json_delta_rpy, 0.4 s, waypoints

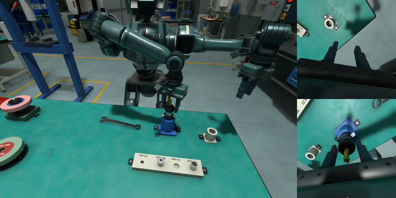R 392 150 144, 0 0 -100, -45 -90 0, 50. L 381 431 234, 0 0 -100, -55 84 0, 44. Base. Camera 864 106 515, -81 -9 -58, -12 99 1

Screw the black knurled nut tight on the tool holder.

{"right": {"position": {"x": 0.7, "y": -0.2, "z": -0.2}, "rotation": {"roll": -0.1, "pitch": 0.0, "yaw": 55.1}}, "left": {"position": {"x": -0.1, "y": 0.1, "z": -0.1}}, "base": {"forward": -0.1, "left": -0.1, "turn_left": 0.0}}
